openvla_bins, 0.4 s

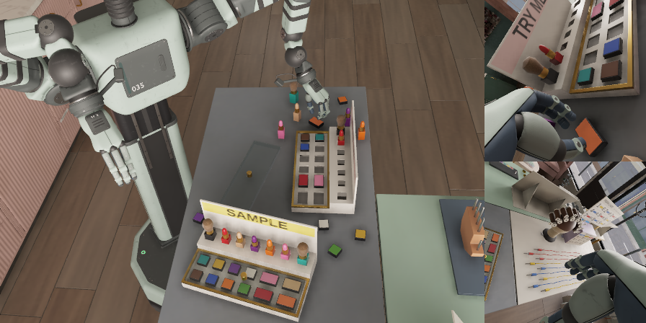R -239 0 960, 10 68 73, 52 58 -62, 81, tips 13 -10 103, 18 89 104, 3 90 105, -11 90 102. L 243 -158 1594, 10 68 73, -68 -49 55, 22, tips 13 -22 104, 20 -57 105, 5 -56 105, -8 -34 55. Base. Camera 1120, -10 -68 -72

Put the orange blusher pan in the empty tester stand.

128 128 128 128 128 128 255 128 128 128 128 128 128 128 128 128 128 128 128 129 133 134 128 128 128 159 128 138 128 128 118 128 128 118 128 128 128 128 128 128 128
